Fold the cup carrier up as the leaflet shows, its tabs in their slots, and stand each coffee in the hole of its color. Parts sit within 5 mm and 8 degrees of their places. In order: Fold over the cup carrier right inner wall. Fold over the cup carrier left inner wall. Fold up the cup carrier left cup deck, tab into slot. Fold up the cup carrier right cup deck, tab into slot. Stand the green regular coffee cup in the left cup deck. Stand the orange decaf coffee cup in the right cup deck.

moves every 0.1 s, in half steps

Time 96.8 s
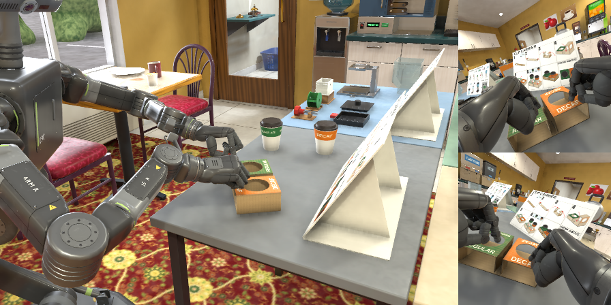C523 R499622481541581542589455500000t521544581i518546624m506543575r490540566l478539560e429601387 L498617504548578460414551498000t521456580i517453624m506457575r490460566l477461560e417599594

R498496499
Ri500502501
hold
hold
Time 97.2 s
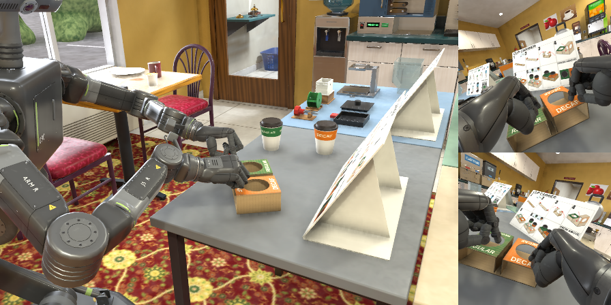C523 R499622481541581542589455500000t521544581i518546624m506543575r490540566l478539560e429601387 L498617504548578460414551498000t521456580i517453624m506457575r490460566l477461560e417599593

R498482495 L497482507
R496466485497500501500 L495464517501500503500e503468519
R488448464493498506500 L482448540506502507500e496444538
R478444446487494510500 L468448558513502515500e485428553
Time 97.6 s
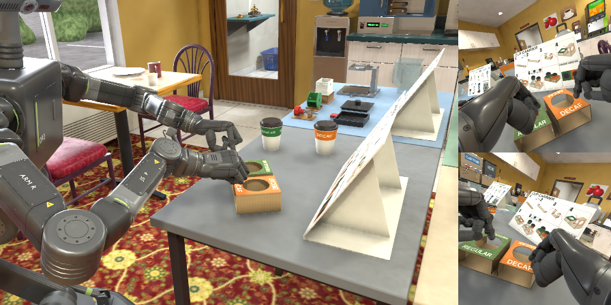C523 R499616478540582540590456501000t521544581i518547624m506543575r490540566l478539560e429597384 L497612508546580460413549499000t521456580i517453624m506457575r490460566l477461560e417594597

R468444433481492513500 L457452573518504519500e473422560
R462448428477490518500 L452454577521506522500
R459452425476490520500 L450458583523506523500
R458448422476488520500e466424448 L450456583524506524500
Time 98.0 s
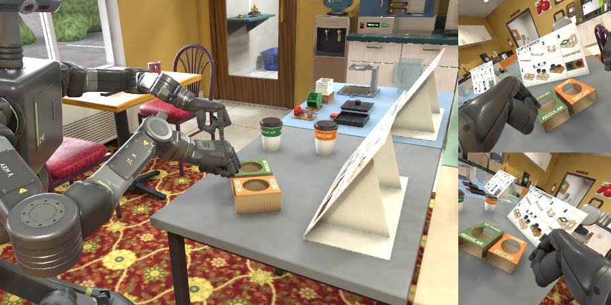C523 R492607463529591530594467512000t521544581i518547624m506543575r490540566l478539560e425583373 L487604523533590470407537507000t521456580i517453624m506457575r490460566l477461560e410579608

R458448422476488520500e464428453 L450456583524504526500
R457448424476488520500 L450456583524504526500
R457452424476490520500 L448458582522506525500
R459452425476490520500 L451458581523506523500
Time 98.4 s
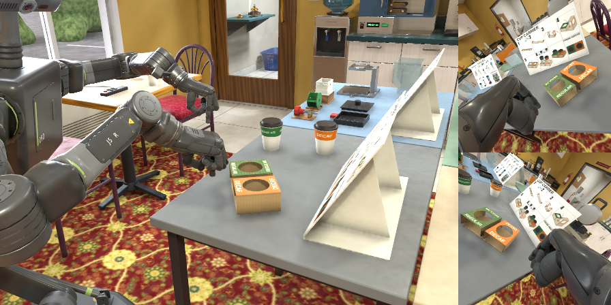C523 R483597448515598516596482523000t521544581i518547624m506543575r490540566l478539560e417570364 L477596540517597484403519514000t521456580i517453624m506457575r490460566l477461560e401568616

R460452427476490520500 L452460577523506523500
R464456434478490519500 L458464571521504522500
R472466450483492514500 L466472557516504518500
R481476465489494510500 L476480540512502512500
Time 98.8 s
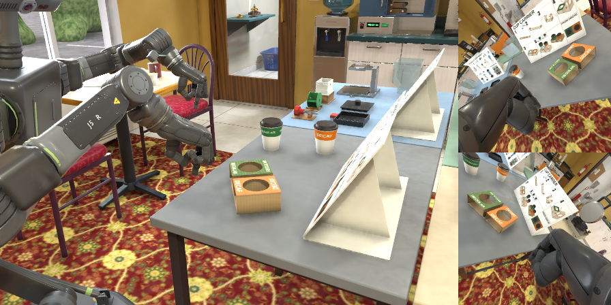C523 R476590435504600504595495530000t521544581i518547624m506543575r490540566l478539560e412564360 L469590553504600496402505518000t521456580i517453624m506457575r490460566l477461560e394562619

R490488483 L488488521
R497494492497500503500 L495494506503500503500
hold
L498498499
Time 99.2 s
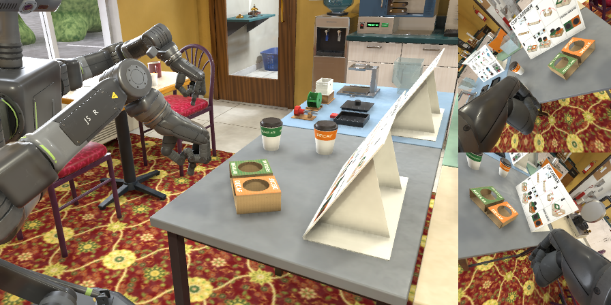C523 R475588432500600500595500532000t521544581i518547624m506543575r490540566l478539560e412564360 L466588557500600500402500519000t521456580i517453624m506457575r490460566l477461560e393562619

hold
Lt500500502i499496501
Lt499501515i498481504m500499511r500501505l500501501
Lt497517537i498462505m499490532r499498526l501503515
Lt495545541i502451501m498462547r498471551l499490539
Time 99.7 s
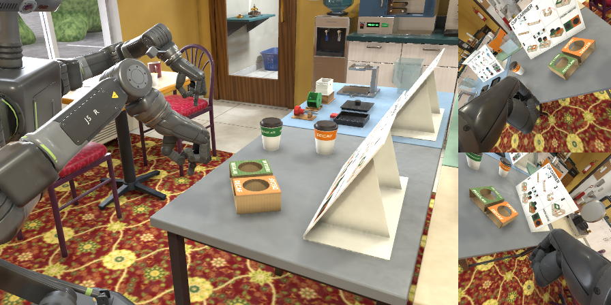C523 R475588432500600500595500532000t521544581i518547624m506543575r490540566l478539560e412564360 L466588557500600500402500519000t520456590i516445627m506457582r490461570l478462561e393562619

Lt495554525i502460497m498441536r498443548l495456546
Lt498538507i502477496m499449517r499443526l494435525
Lt499517498i503489497m500472502r499461504l496451504
Lt500505499r500482498l499475493
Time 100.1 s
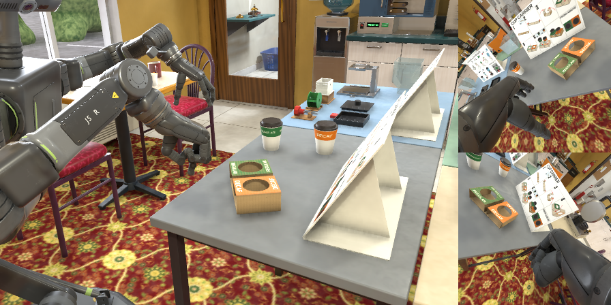C523 R475588432500600500595500532000t521544581i518547624m506543575r490540566l478539560e412564360 L466588557500600500402500519096t515510624i519397625m504396626r488402623l472405606e393562619

Ll500491496
L509500504m500499500
L526504511501498498500t500501500r500499500l500498499
L550510520500496500500
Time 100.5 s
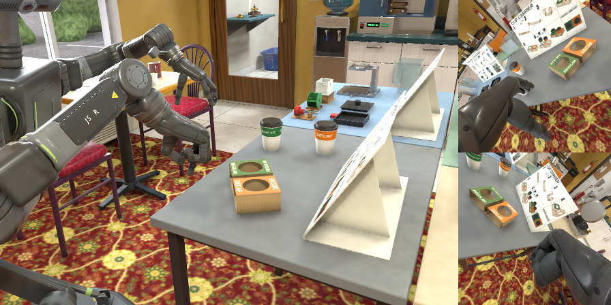C523 R475588432500600500595500532000t521544581i518547624m506543575r490540566l478539560e412564360 L469589557500600500402500519096t515512623i521394624m504394625r488393622l472396602e394562619

L571516527500494500500e530502487
L588520533500494500500
L596520536501494498500
L597522537501494498500
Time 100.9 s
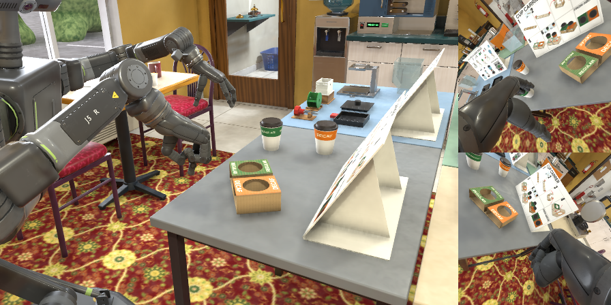C523 R475588432500600500595500532000t521544581i518547624m506543575r490540566l478539560e412564360 L485593563499600500401499515096t515512623i521394624m504394625r488393622l472396602e401563616

L599522538501492498500
L601522538501492498500
L599522538501492498500e556504462
L599520538501494498500e556502457
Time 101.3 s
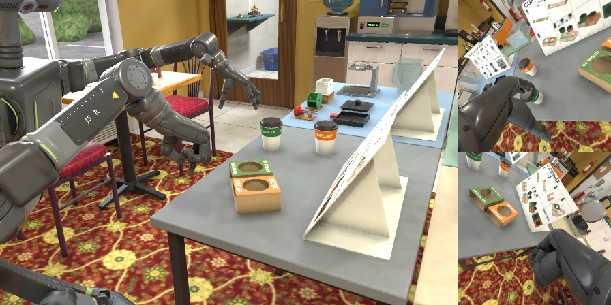C523 R475588432500600500595500532000t521544581i518547624m506543575r490540566l478539560e412564360 L505597571499600500401499510096t515512623i521394624m504394625r488393622l472396602e412565609

L597520537501494498500e560502450
L597520537501492498500e564506439
L594520535501492498500e563504432
L579516529502494496500e557500436
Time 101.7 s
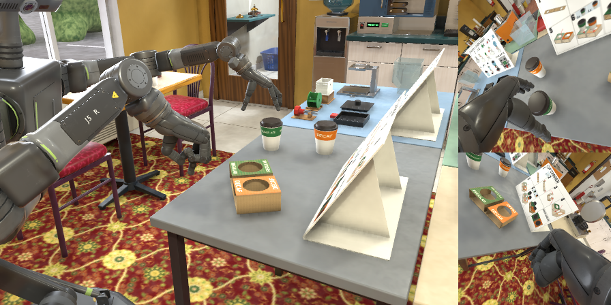C523 R475588432500600500595500532000t521544581i518547624m506543575r490540566l478539560e411564360 L522601577499600500400499506096t515512623i521394624m504394625r488393622l472396602e425565598

L560510522502496496500e545496443
L536504514
L515498507
hold
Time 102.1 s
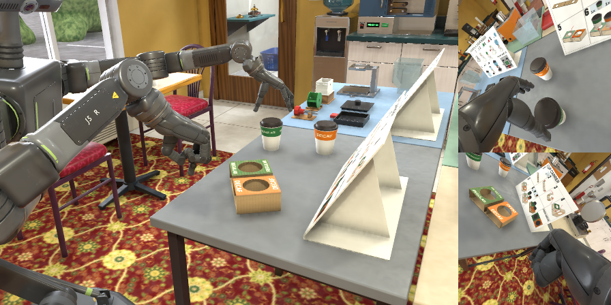C523 R475588432500600500595500532000t521544581i518547624m506543575r490540566l478539560e411564360 L533604581500600500400500504096t515512623i521394624m504394625r488393622l472396602e431565590

hold
hold
L493520501
L488542503
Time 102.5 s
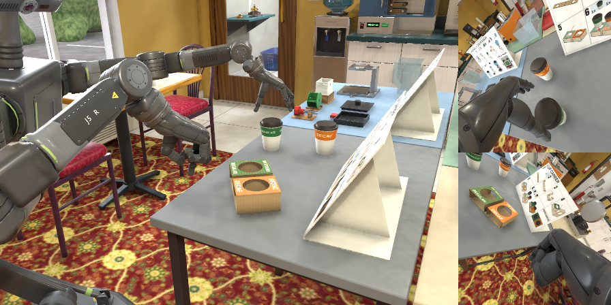C523 R475588432500600500595500532000t521544581i518547624m506543575r490540566l478539560e411564360 L532605581500600500400500504096t515512623i521394624m504394625r488393622l472396602e431565590

L489562504498498499500
R497498501 L494564504
L496558500
L496544498500500500500
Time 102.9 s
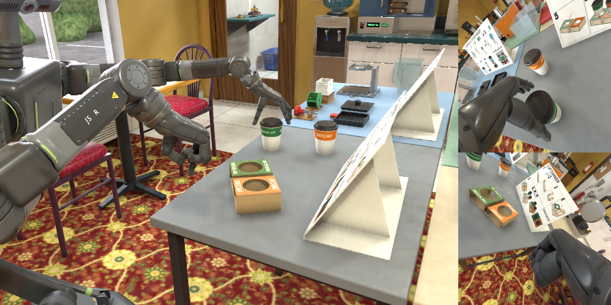C523 R475588432500600500595500532000t521544581i518547624m506543575r490540566l478539560e411564360 L531617582500600500400500503096t515512623i521394624m504394625r488393622l472396602e429572592

L498524499
hold
hold
Lt500495502i500503501m500503500r500503500l500502501
Lt500490502i500508502m500508500r500508500l500506503
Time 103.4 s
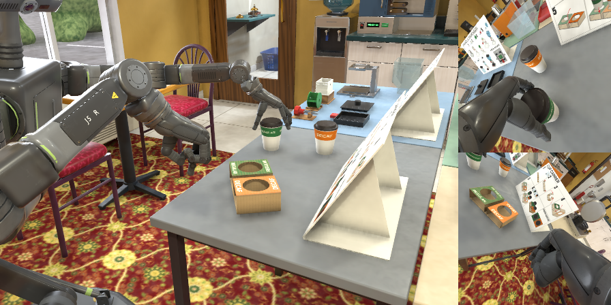C523 R475588432500600500595500532000t521544581i518547624m506543575r490540566l478539560e411564360 L531621582500600500400500503096t515511623i521395624m504394625r488394622l472396603e429573591

Lt500487501i500511501m500512500r500512500l500508504
Lt500488500i500512500m500512500r500512500
Lt500499500i500509499m500512500r500512500l500505502
Lt500506500i501510500m500512500r500512500l500507503
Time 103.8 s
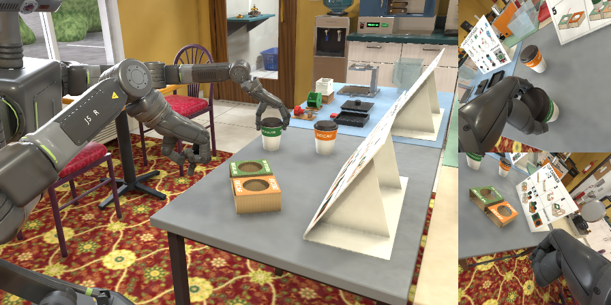C523 R475588432500600500595500532000t521544581i518547624m506543575r490540566l478539560e411564360 L531621582500600500400500503074t515499625i520409625m504409625r488409622l472405607e429573591

Lt500494500i501500500m500499500r500504500
Lt500481500i500501501m500497500
Lt501472499i499504501m500498500
Li499511500m500505499
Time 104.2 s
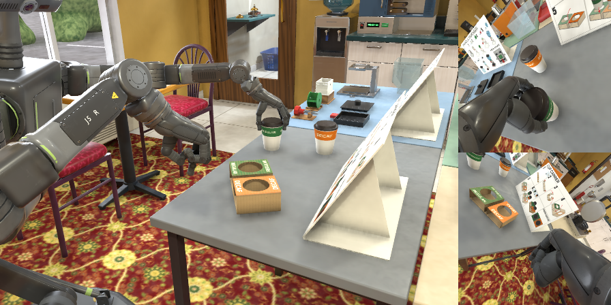C523 R475588432500600500595500532000t521544581i518547624m506543575r490540566l478539560e411564360 L531621582500600500400500503069t515493625i521408626m504409626r488414622l472410609e429573591

Li499516500m500509499r500501500l501502500
Lm500509499
hold
Lt501481499
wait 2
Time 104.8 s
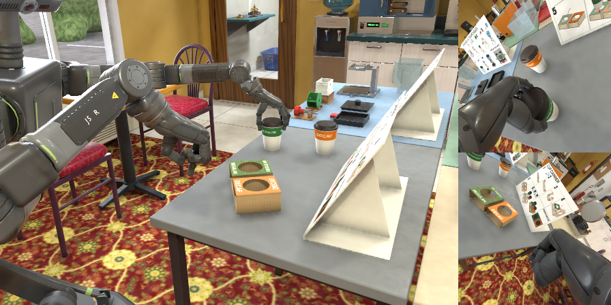C523 R475588432500600500595500532000t521544581i518547624m506543575r490540566l478539560e411564360 L531621582501600500400501504068t515493625i521410625m504410625r488414622l473412609e429573591

hold
hold
L496494500
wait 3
L498482499
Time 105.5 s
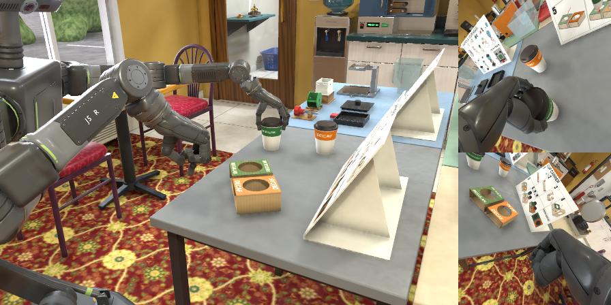C523 R475588432500600500595500532000t521544581i518547624m506543575r490540566l478539560e411564360 L531621582500600500400500503068t515493625i521410625m504410625r488414622l473412609e429573592

L498466499
L498444499
L498430499
L498420499e506460496
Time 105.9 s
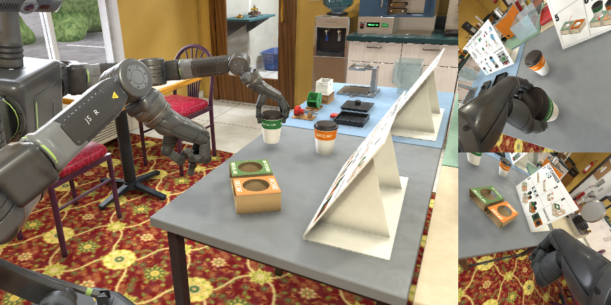C523 R475588432500600500595500532000t521544581i518547624m506543575r490540566l478539560e411564360 L531612582500600500400500503068t515493625i521410625m504410625r488414622l473412609e429570592

L498418499e507458494
L496430500e507464494
L496446498
L497470501
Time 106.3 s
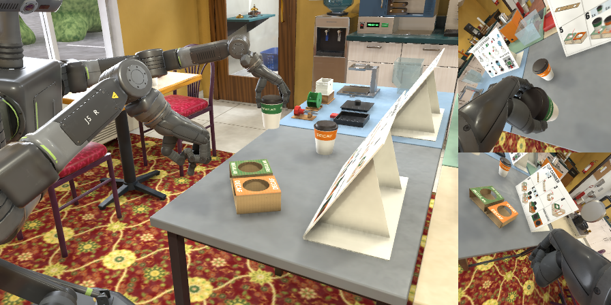C523 R475588432500600500595500532000t521544581i518547624m506543575r490540566l478539560e411564360 L531600582500600500400500503068t515493625i521410625m504410625r488414622l473412609e430563592

hold
L497496501
hold
hold
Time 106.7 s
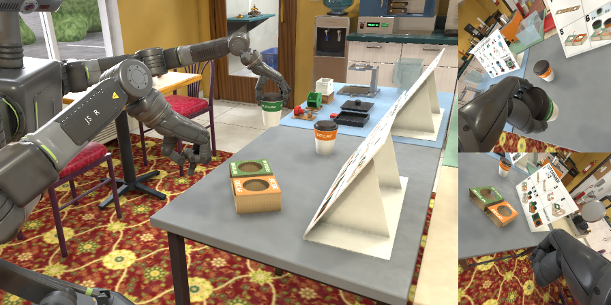C523 R475588432500600500595500532000t521544581i518547624m506543575r490540566l478539560e411564360 L531598582500600500400500504068t515493625i521410625m504410625r488414622l473412609e430562591

L492496483500502500500
L486496463500506500500
L477498439500510500500
L471498423500510500500
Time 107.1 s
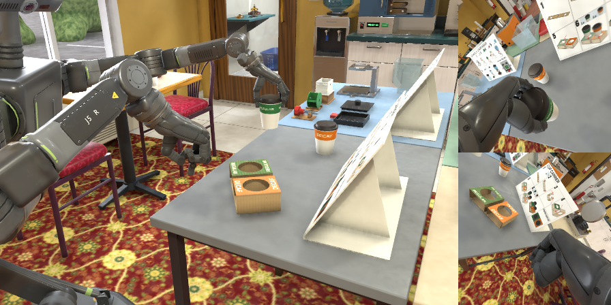C523 R475588432500600500595500532000t521544581i518547624m506543575r490540566l478539560e411564360 L528598574500600500400500508068t515493625i521410625m504410625r488414622l473412609e429563593

L465500406500512500500
L463500396500514500500e500502500
L461500386498516499500e504500495
L461498386498518499500e509500489
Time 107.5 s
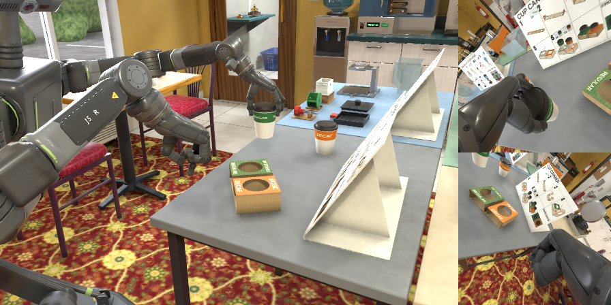C523 R475588432500600500595500532000t521544581i518547624m506543575r490540566l478539560e411564360 L522598553501600500401501517068t516493625i521410625m504410625r488414622l473412609e428564594

L459498385500518500500e514502482
L458498387500516500500e517502477
L460498388498516499500e522502470
L463498392498516499500e521502468
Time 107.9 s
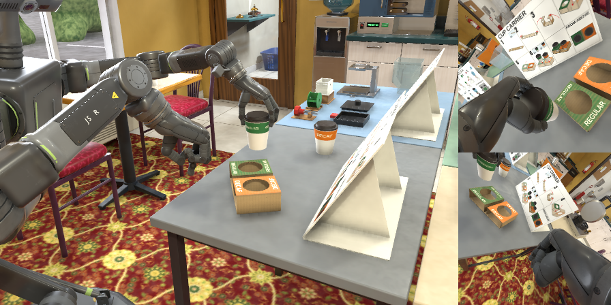C523 R475588432500600500595500532000t521544581i518547624m506543575r490540566l478539560e411563360 L514599531501600500404501528068t516493625i521410625m504410625r488414622l473412609e431564590

L464500403500514500500e522502466
L470498419500512500500e520500470
L477498439499508502500e515500476
L485498460499506502500t500481499m501507500e511500481
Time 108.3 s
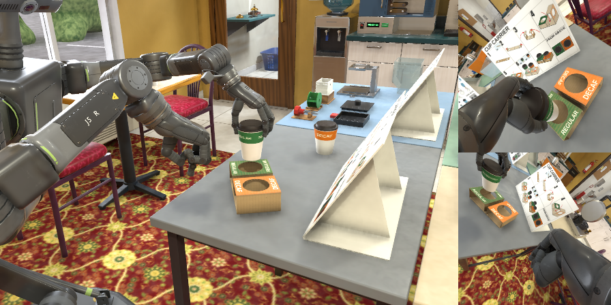C523 R475588432500600500595500532000t521544581i518547624m506543575r490540566l478539560e411564360 L509600516500600500406501535068t516493625i521410625m504410625r488414622l473412609e435565584

L491496481e505500489
L494496493498502499500e502500496
hold
hold
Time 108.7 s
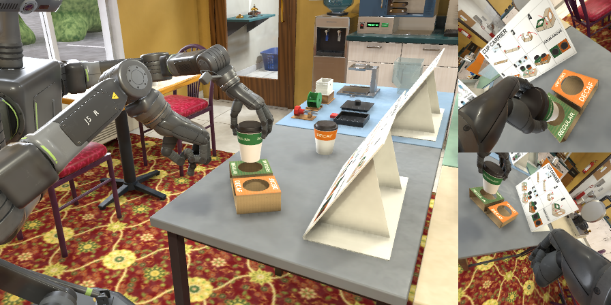C523 R475588432500600500595500532000t521544581i518547624m506543575r490540566l478539560e411564360 L508599514501600499407501536068t515493625i521410625m504410626r488414622l473412609e435565583

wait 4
L498496504
hold
hold
hold
L497514501503500499500
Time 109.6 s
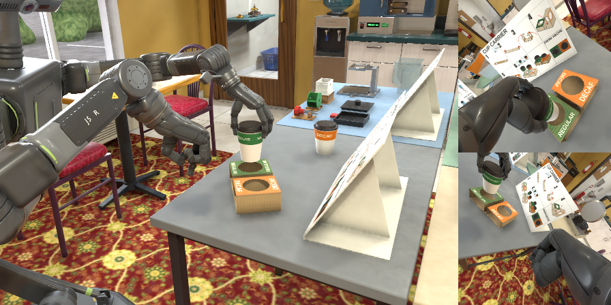C523 R475588432500600500595500532000t521544581i518547624m506543575r490540566l478539560e411564360 L509599514501600499407501536068t515493625i521410625m504410626r488414622l473412609e435565583

L496532500
L496548498503500499500
L497548501
L497550501
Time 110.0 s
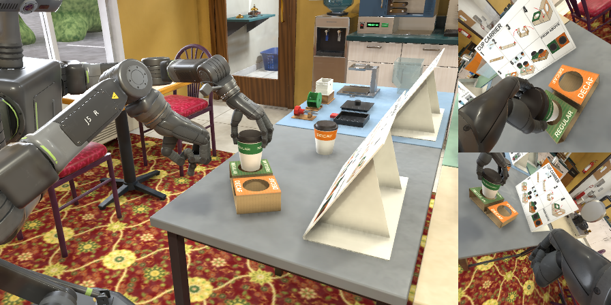C523 R475588432500600500595500532000t521544581i518547624m506543575r490540566l478539560e411564360 L508608514501600501407501536068t515493625i521410625m504410626r488414622l473412609e435569583

L497548501
L497542501
L499534502
L499526502
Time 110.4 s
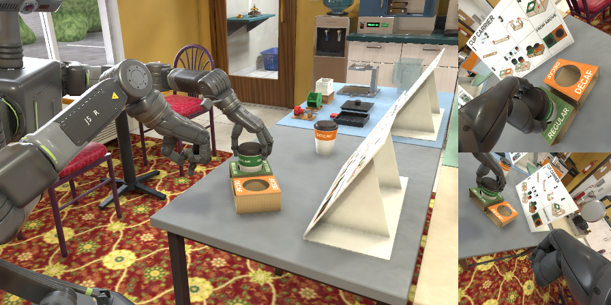C523 R475588432500600500595500532000t521544581i518547624m506543575r490540566l478539560e411564360 L508616514501600501407501536068t515493625i521410625m504410626r488414622l473412609e434573583

L497520501
L497510501
hold
hold
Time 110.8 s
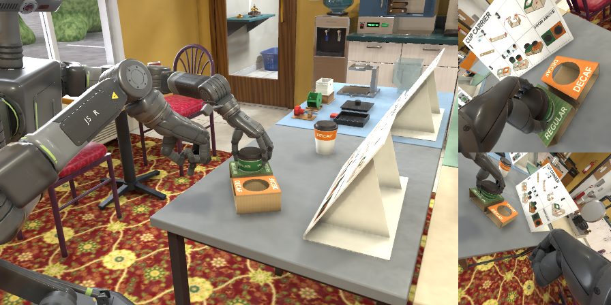C523 R475588432500600500595500532000t521544581i518547624m506543575r490540566l478539560e411564360 L508620514501600500407501536068t515493625i521410625m504410626r488414622l473412609e434575583

hold
hold
L498500504
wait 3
Lt501490500i499507500m500504500
Lt500499500i500500501m500501500
Lt500501500i500499500m500499500r500499500l500499500
L497500501t500501500i500499500m500498500r500498500l500498500
Lt500501500i500499500m500497500r500497500l500498500
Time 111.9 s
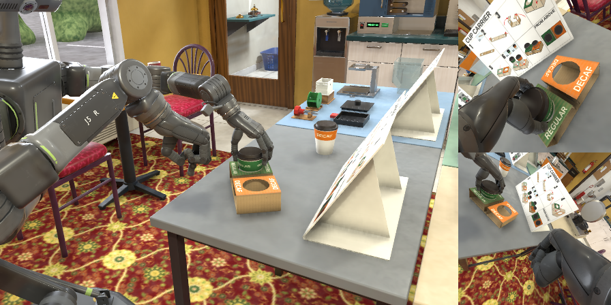C523 R475588432500600500595500532000t521544581i518547624m506543575r490540566l478539560e411564360 L508620514501600501407501536073t516496625i521408625m504409626r488413622l473410609e434575583

Lt500502500i500498500m500497500r500496500l500498499
Lt500510500i500491500m500492500r500488500l500490496
Lt500515499i500486498m500488500r500483500l500488495
Li500490498r500487500
